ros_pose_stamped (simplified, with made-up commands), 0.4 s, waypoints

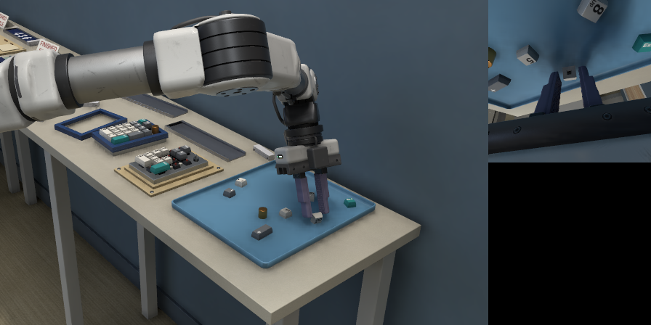R 799 -38 28, -2 -42 -91, 100 -1 -1, 26. Base. Camera 225 -798 593, 43 78 -45, 88 -47 3
pose: {position: {x: 0.7993, y: -0.0379, z: 0.0280}, orientation: {x: 0.694, y: 0.687, z: -0.157, w: 0.146}}
gripper: {position: 0.0261}
base: {forward: 0.0000, left: 0.0000, turn_left: 0.000}

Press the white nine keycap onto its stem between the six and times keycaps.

pose: {position: {x: 0.7998, y: -0.0495, z: 0.0382}, orientation: {x: 0.695, y: 0.687, z: 0.144, w: -0.153}}
base: {forward: 0.0001, left: 0.0001, turn_left: 0.000}
